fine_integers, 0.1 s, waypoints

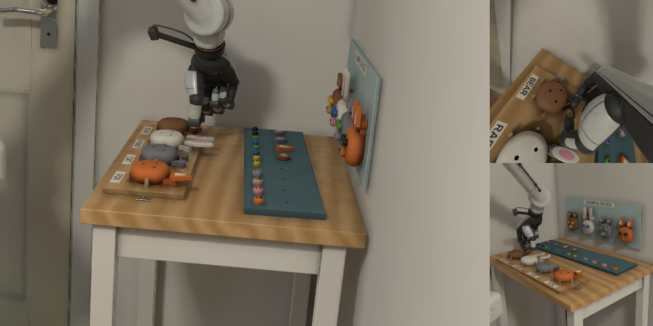R 619 89 20, -7 -8 -99, 49 87 -11, 14, tips 25 41 155, 25 90 157, 9 63 92, -15 60 82, -31 58 75. Base. Camera 6 -1567 460, 39 88 -28, 92 -38 8
61890,8909,1981,-7867,-29902,1518,1384,2452,4118,15486,2514,8979,15695,916,6287,9171,-1453,5972,8208,-3085,5838,7490,0,0,0

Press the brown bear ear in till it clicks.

61865,8924,2483,-7390,-30240,773,1882,2351,3798,15487,2414,9479,15695,916,6187,9971,-1453,5772,8808,-2985,5638,7990,50,-54,0
